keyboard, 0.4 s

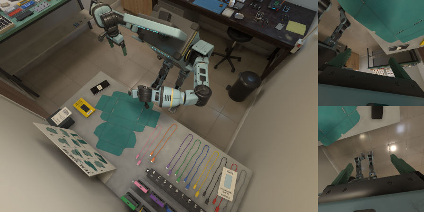R -272 750 783, 0 100 0, -79 0 61, 110. L -145 878 539, -33 75 58, -94 -22 -26, 110. Base. Camera 1883, -1 90 44, 100 1 0

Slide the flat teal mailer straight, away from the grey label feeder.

L> d16 f27 s51 k19 e12 l2
